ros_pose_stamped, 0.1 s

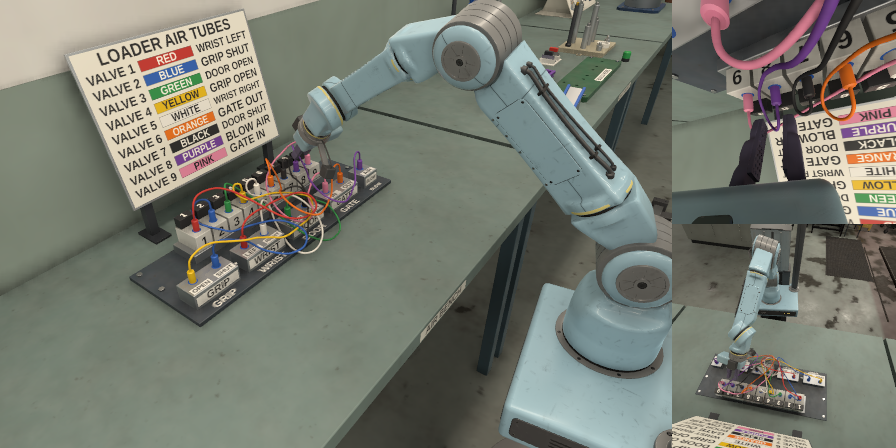R 737 -93 973, 61 -21 -76, 32 95 -1, 20. Base. Camera 160 735 1472, 42 -71 -57, -87 -49 -3
pose: {position: {x: 0.7369, y: -0.0929, z: 0.9733}, orientation: {x: 0.150, y: 0.927, z: -0.059, w: 0.339}}
gripper: {position: 0.0195}
base: {forward: 0.0000, left: 0.0000, turn_left: 0.000}

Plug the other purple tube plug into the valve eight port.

pose: {position: {x: 0.7315, y: -0.0915, z: 1.0209}, orientation: {x: 0.151, y: 0.929, z: -0.058, w: 0.333}}
base: {forward: -0.0001, left: -0.0001, turn_left: 0.000}
